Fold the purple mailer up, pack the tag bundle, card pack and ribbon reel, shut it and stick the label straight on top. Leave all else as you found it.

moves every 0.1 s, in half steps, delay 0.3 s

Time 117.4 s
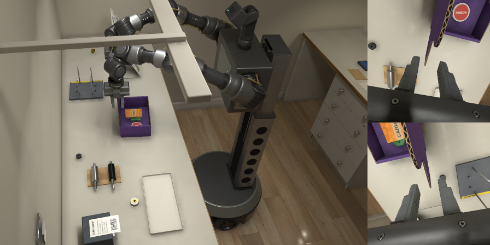C544 R434775628500600500401500484030e493700657 L445775556500600500599500515030e510700546

R501498504 L501498502
L501500502
hold
hold
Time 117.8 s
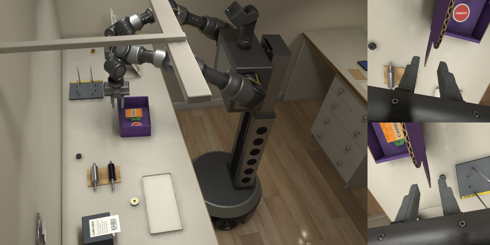C544 R434775628500600500401500485030e493700658 L445775557500600500599500516030e510700546

hold
R504526499 L502526499
R508554497 L504552499500502500500e488530474
R508572497e477538524 L506570498e486540467
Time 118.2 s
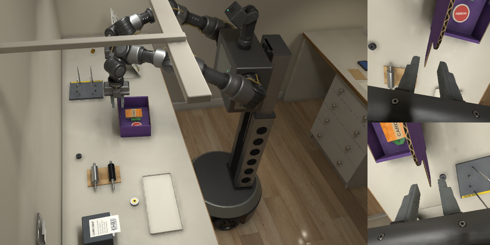C544 R434775629500600500401500485030e493700658 L445775557500600500599500516030e510700546

R504564499e478540521 L504564499
R504542500 L502542499
hold
hold
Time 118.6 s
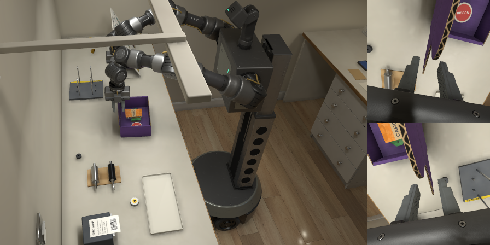C544 R435786628500600500401500485030e489707662 L446786557500600500599500515030e507706541

R502498499500502500469 L503498501501500502470
R500500500
R500502500500500500500 L500500500500500500500
R500500500
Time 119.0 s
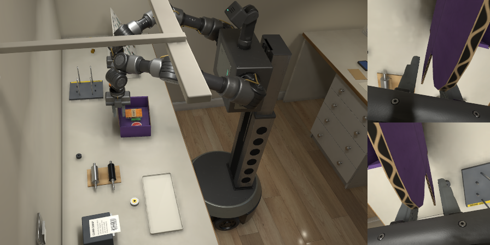C544 R436789628500600500401500485030e488708663 L446789557500600500599500515030e507707540

hold
hold
hold
hold
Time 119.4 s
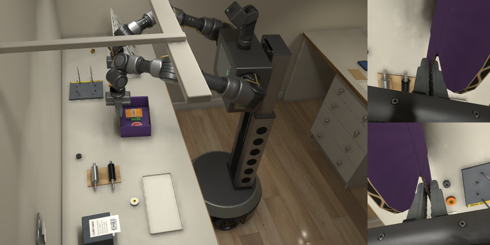C544 R435789628500600500401500485002e488708663 L446789557500600500599500515002e507707540

R502500499500502500500 L500500500500498500500
R504500500500516500500 L504500500500484500500
R511498500500530500500 L511500502500470500500
R513498500500538500500 L514498503500464500500
R515498499500538500500 L514498503500462500500
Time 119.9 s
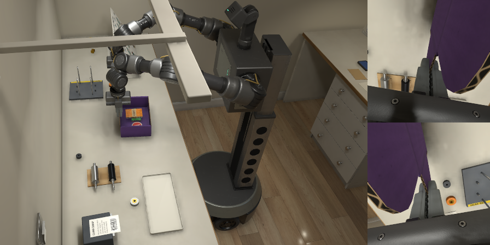C544 R436789628500600500401500486002e488708663 L446789557500600500599500516002e507707539

R515500499500538500500 L513500506500460500500
R515500499500540500500 L511500507499460498500
R512500498500540500500 L512500508501460497500
R511498496500540500500e502494506 L512500508500460500500
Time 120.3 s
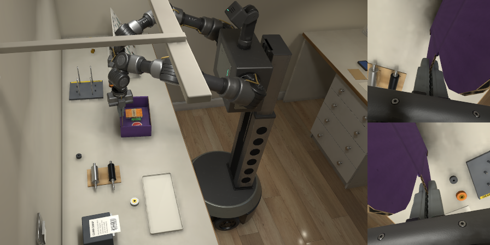C544 R438789628500600500401500512002e488708666 L449789557499600500592501540002e508707536

R511498496500540500500e503492503 L512500508500460500500
R512498493500540500500 L510498509500462500500e504494499
R512498493500540500500 L508498510500460500500e503492501
R512500493500538500500e501494502 L509498512500460500500e503492501
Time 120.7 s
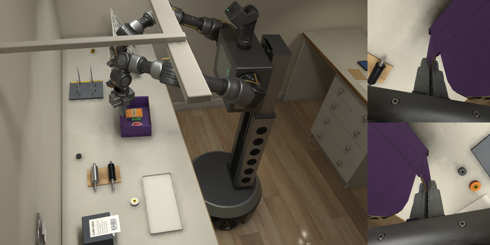C544 R440789628500600500408500539002e488708668 L451789559499600500577500564002e508708534

R510500492500538500500e502494499 L509500512502460499500e501494502
R509498490500540500500e502494495 L509500512502462499500
R510498488500540500500e502494495 L506500511500462500500
R509500490500538500500e502496495 L505500513500462500500e500500504
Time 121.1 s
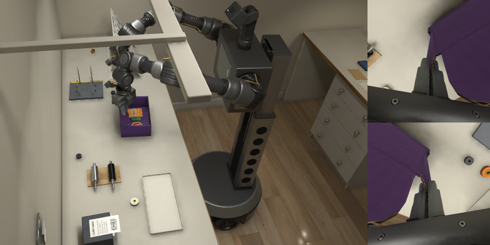C544 R443789626500600500422500562002e488707668 L452789561499600500556500583002e508707534

R509500490500538500500 L505500513500462500500e500496506
R507498489500538500500 L505498513500462500500e500496506
R507498489500540500500e503496490 L503498514502460499500e498502505
R506500487500540500500 L502500512502460499500e495502510
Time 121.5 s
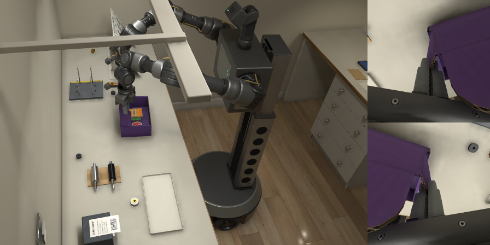C544 R444789624500600500442500581002e488707668 L454789563500600500532500595002e508707535

R506500487500540500500 L500500513502460499500e499498509
R504500488500538500500e500502489 L500500513500462500500e499498509
R502500489500538500500e504496488 L499500515500462500500
R505500490501536502500 L500500513501462502500
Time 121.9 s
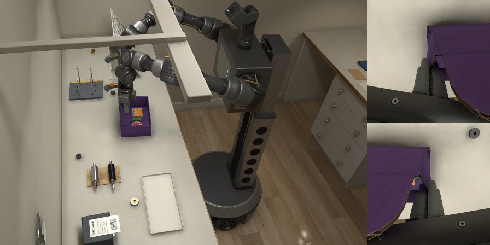C544 R446789622500600500467500594002e488707666 L454789565500600500504500600002e508706537

R515504494499524513500 L512506508499476513500e511488472
R523510500497510527500 L524510506497490527500e520478444
R532514505495502534500 L532514505495500534500
R532516505494500534500 L532518505496500536500
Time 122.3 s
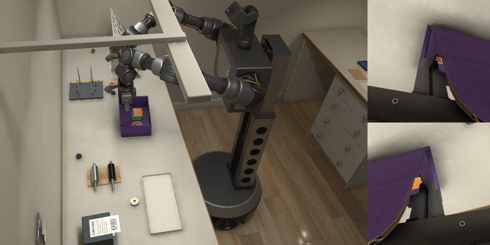C544 R446789620499600500492500600002e488706667 L454789568499600500478500598002e508706536

R527518503494500534500 L527520505496500536500
R525520504495500534500 L527522503495500534500
R527520503495500534500 L525522504495500534500
R527524503495500534500 L525526504495500534500
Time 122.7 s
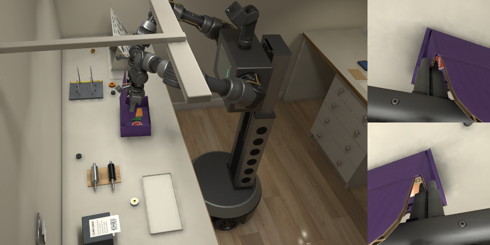C544 R452792620475597496494502600002e488705679 L460792569475597496477498597002e512704525

R523524504495500534500 L523528504495500534500
R520524501495500532500 L520526503495500532500
R511516500497500520500 L513518501497500520500
R504506500 L504508500499500509500
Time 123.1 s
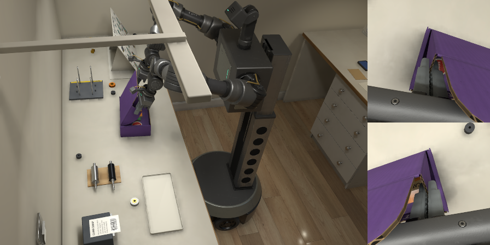C544 R458797621452588493493504600002e487707678 L465797570452588493478496597002e511706525

hold
R500500500500500500500
hold
hold
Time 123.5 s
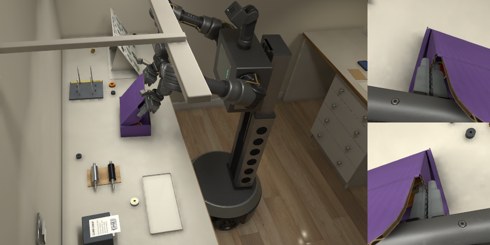C544 R460800621442581491492505600002e487708675 L467799570442581491478495597002e510707527

L498502501500500500518
L496502501
hold
L501496497500498500506
L521470488
L540446477504500499506e534448470
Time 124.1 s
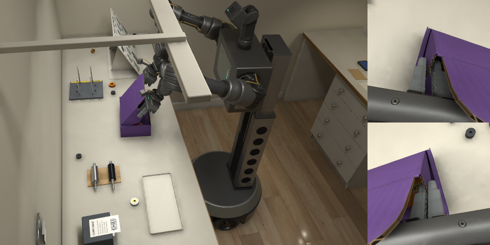C544 R460800621442581491492505600002e487708676 L467800570442581491478495597020e509707528

L542452459516500492500
L528472449532498484500
L514490463550496475500
L503494486562496471500
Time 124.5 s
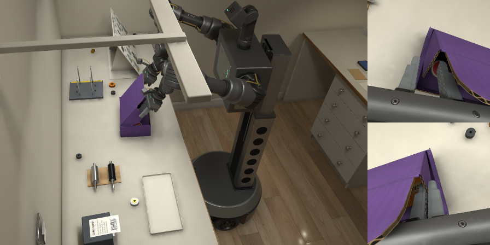C544 R459800622442581491492505600002e487708675 L472793567442581492478493597030e515701520

L499492503567496467500
L499486509568496466500
L499484509567496469500
L500484504567496469500e545568438
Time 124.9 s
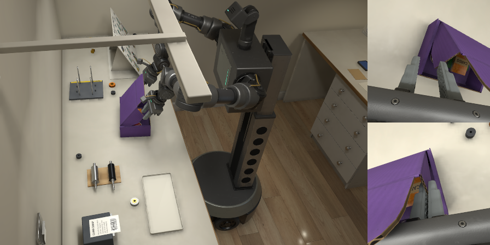C544 R460800621443581491492505600002e487708675 L475791561457588521471464589030e528711491

L499484503567498469500
L499482503569496468500
L498480505567496469500
L497478503567496467500
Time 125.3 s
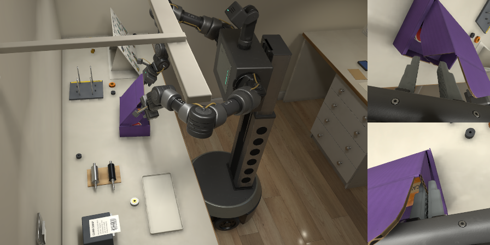C544 R460800621442581492492505600002e487708675 L474787563476576560457436564030e538725478

L496476501567496467500
L495478498567496469500
L495478498567496469500
L494478500565496467500
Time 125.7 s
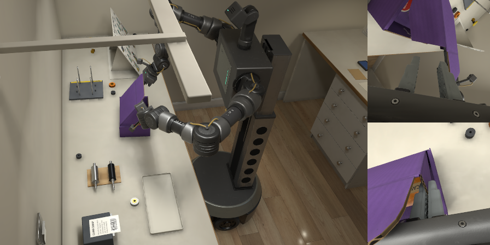C544 R460799621442581491492505600002e487708675 L474783563488545589439426529030e542742472

L491482522552496474500
L489486545536498482500
L492492541520500490500
hold
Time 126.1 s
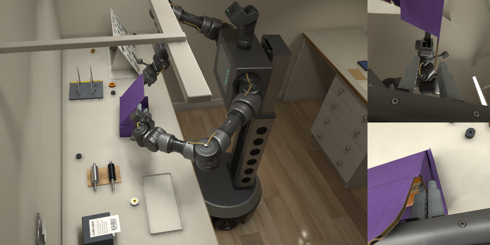C544 R460800621442581492492505600002e487708675 L473778563490504599423436495030e545761473

hold
L502500499
hold
hold
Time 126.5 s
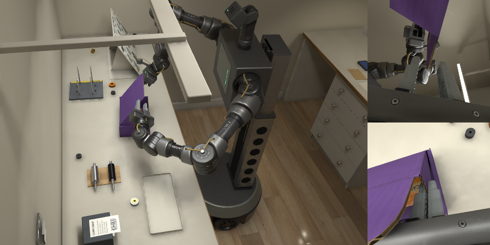C544 R459800622442581491492505600002e487708675 L471777569490493599420441488030e543766476

L497500516e492492503
L496500529e485498510
L495500538e483500513
L496500536500498500500e484508514
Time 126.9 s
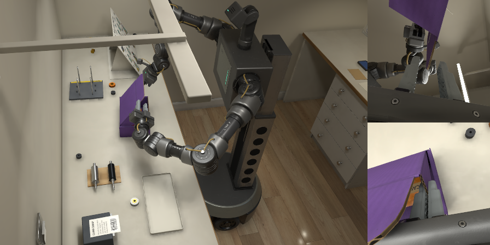C544 R460800621442581491492505600002e487708675 L471777569490493599420441488030e543766476

L498500522
hold
hold
L500498500500500500470
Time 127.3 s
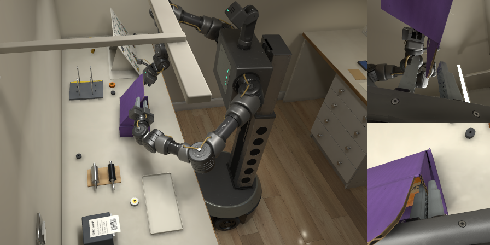C544 R459800621442581491492505600002e487708675 L470777576489493599420441487030e540767479

hold
hold
hold
R500498500
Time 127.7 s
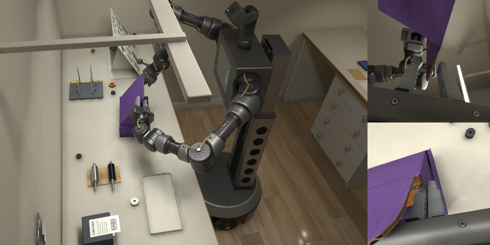C544 R460800621442581492492505600002e487708675 L470777576489493599420441487023e540767479

hold
hold
hold
R500498500500500500518
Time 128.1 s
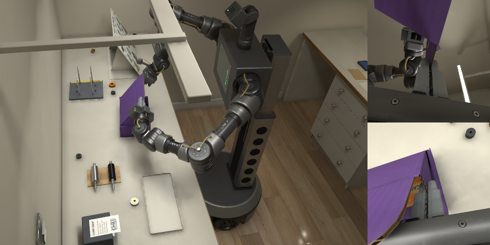C544 R459800621442581491492505600002e487708675 L470777576490493599420441488002e539766479

R496498501
R494500500498498501500
hold
R501496502
R518472504
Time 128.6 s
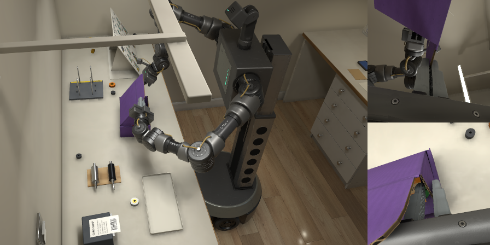C544 R459799621442581491492505600020e487709676 L470777576490493599420441488002e539766479

R532452512500500500504e522448501
R524454547e521452539
R497468578502500499520 L500502500501500502500
R455470568504496494500 L501504504500500511500
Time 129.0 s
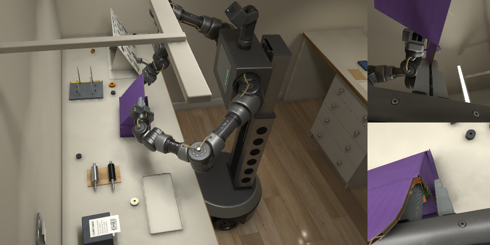C544 R461796622442581490491506599020e488704677 L470777576489494599420441488002e540766479

R423462533507494489532 L504506505498500522500
R406458494508492488500 L509510501497500533500
R410466465508492488500 L512512498497500537500
R421488437505492490500 L514516497496500540500
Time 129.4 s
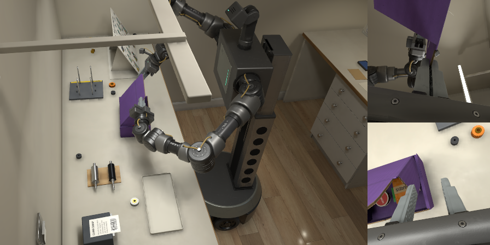C544 R457788634444582491490504599047e491701693 L471777577490494599423437488002e540766478

R435514417504496492500 L513516500494500541500
R453536407502498495500e484532393 L511516500494500541500
R463542401500500496500e489536391 L511514500494500543500
R469544399500500496500e495544389 L511516500494500543500
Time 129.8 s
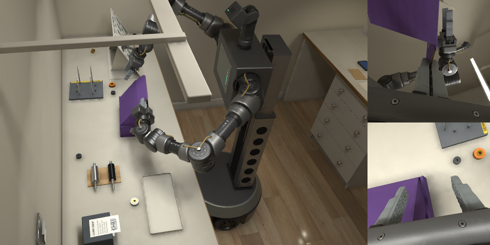C544 R440783626452587492485501599070e489703684 L474780577491495599441420490002e540765478

R470548400e501550387 L511516500494500541500
R471556404501500497500 L509516501494500541500
R475566415 L507516502494500541500
R485586442 L507518502494502541500
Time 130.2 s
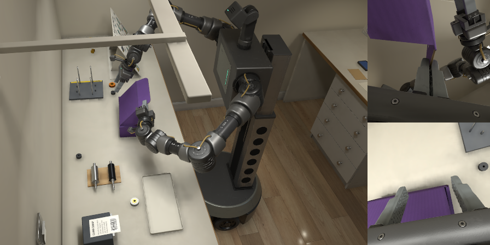C544 R432791606455589493484500599070e487712661 L476783577492497600466406494002e540764477

R493594470500500500500 L507516502494502541500
R499570492 L505518502494500541500
R500528500 L503516501494500541500
L504516500496500540500e492490503
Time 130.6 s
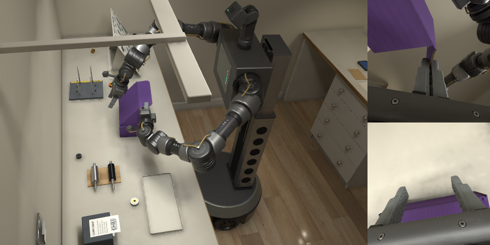C544 R428806592457590493484500599070e488726645 L477787577493499600493400499002e540763477

L504516500496500540500e492490503
L502518499493500539500e496494501
L500518500493500539500e498498501
L498516501494500541500e496496501
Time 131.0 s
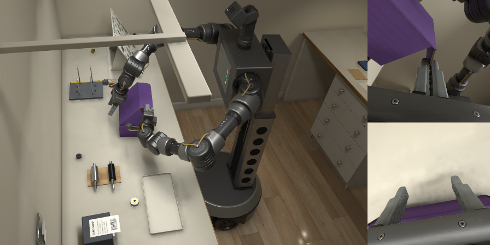C544 R428812592457590493484500599070e488728645 L478790577493502600521402503002e539761478

L498516501494500541500
L500516500495500538500
L500518500495500538500
L500518500495500538500
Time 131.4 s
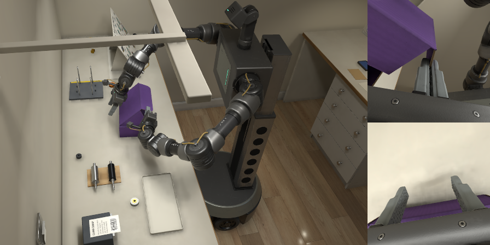C544 R428812591457590493484500599070e488728645 L478794577492504600547412507002e538760478

L501518502494500536500
L503520501494500536500
L503520501494500536500
L500520500494500536500
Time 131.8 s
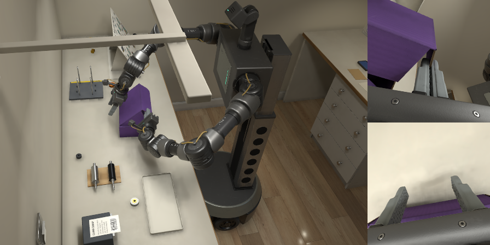C544 R428812591457590493484500599070e488728645 L478797577491506599568427511002e537761479

L500518500494500534500
L498510501496500523500
L500504500
hold
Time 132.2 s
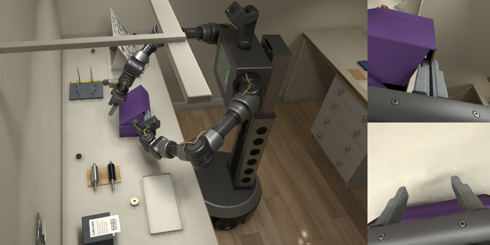C544 R428812591457590493484500599070e488728645 L478801577489507599584447513002e537761479

hold
hold
hold
R501500497 L501502497
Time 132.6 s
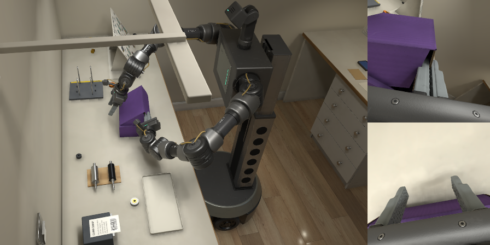C544 R428812591457590493484500599070e488728645 L478802577488507599587453514002e537761479

hold
R501500497
hold
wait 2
R503524501
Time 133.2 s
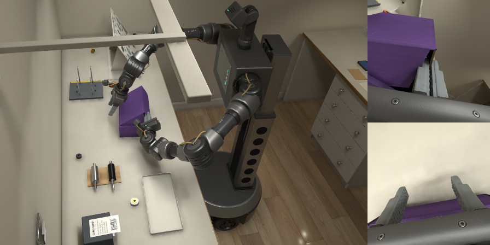C544 R428812591457590493484500599070e488729645 L478802577488507599587453514002e537761479

R505546502
R518542502499500503500
R527520505
R529504504500500504500
R523500504500500504500 L502498499499500498510
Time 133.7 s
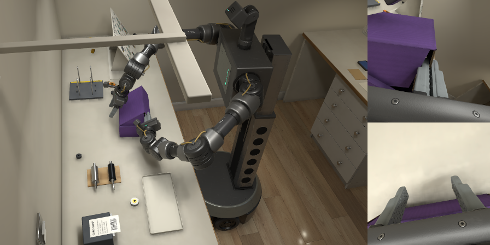C544 R429818591457590493484500599070e488732645 L478802577488507599587453514002e537761479

R513500501 L504496500501500487508
L509492501504500475516
L511490502505500468500
L511488502506500466512
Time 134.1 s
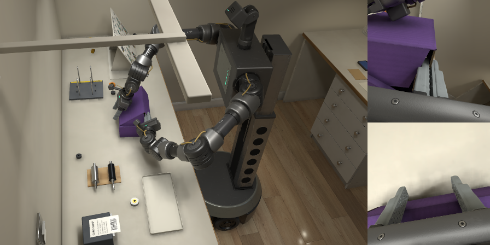C544 R434819592454588493484500599070e487731648 L478802577488508599586451514009e537761479

L511486502506500466500e504492494
L514484503505500466504e504490494
L511482502505500468500
L509482501506500470500
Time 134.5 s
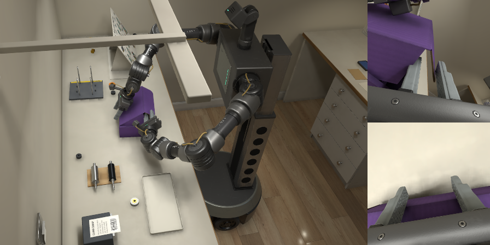C544 R434819592454589493484500599070e487731648 L480800577490506599573433511026e539761478

L504488500503500480500
L502494495
L505498468
L509498443498500501470
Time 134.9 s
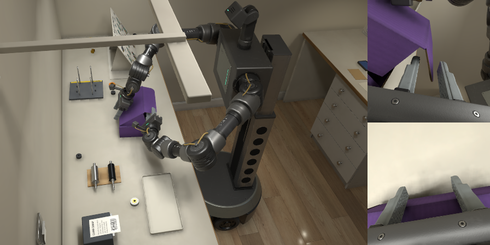C544 R434819592454589493484500599070e487731648 L483797577491504599557418509030e540761476

L512486453490494502500
R500500500 L512472481482488504500
L511460500477484506500
L510464509475484507500
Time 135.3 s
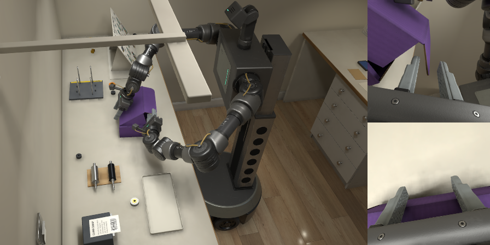C544 R434819592454589493484500599070e487731648 L484796570491506599555417510030e545758472

L502476535483488511500
L492492565490496514500
L486500584497500516500e441506537
L484500585497500516500
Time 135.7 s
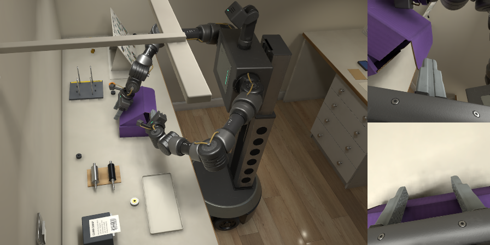C544 R434819592454589493484500599070e487731648 L486789570479520596557423529000e549749469

L492500554
L499500520500500506500
L504516500499500513500
L506532498498500522500
